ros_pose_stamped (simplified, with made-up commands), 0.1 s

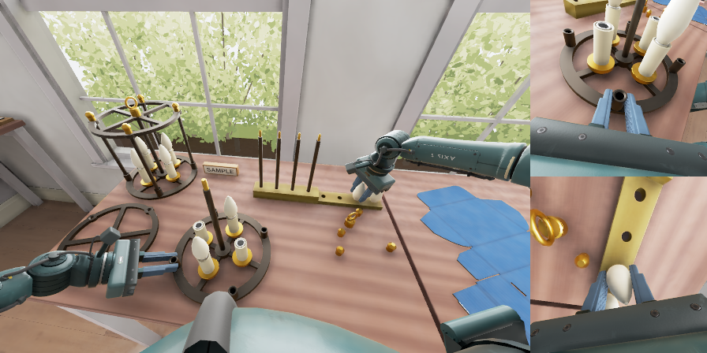R 491 -415 44, 14 3 -99, 97 19 14, 33. L 383 163 33, 16 -85 -50, -98 -18 0, 20. Base. Camera 112 -17 513, 74 -16 -66, -21 -98 0
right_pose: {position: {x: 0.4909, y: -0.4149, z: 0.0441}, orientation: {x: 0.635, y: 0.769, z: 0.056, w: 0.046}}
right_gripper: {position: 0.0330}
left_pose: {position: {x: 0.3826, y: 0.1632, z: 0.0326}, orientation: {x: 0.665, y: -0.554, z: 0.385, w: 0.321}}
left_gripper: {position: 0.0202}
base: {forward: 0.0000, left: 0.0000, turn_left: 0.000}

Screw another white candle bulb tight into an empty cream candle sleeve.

right_pose: {position: {x: 0.4906, y: -0.4119, z: 0.0731}, orientation: {x: 0.618, y: 0.782, z: 0.057, w: 0.045}}
right_gripper: {position: 0.0265}
left_pose: {position: {x: 0.3827, y: 0.1632, z: 0.0326}, orientation: {x: 0.665, y: -0.553, z: 0.386, w: 0.320}}
left_gripper: {position: 0.0156}
base: {forward: 0.0002, left: 0.0000, turn_left: 0.000}
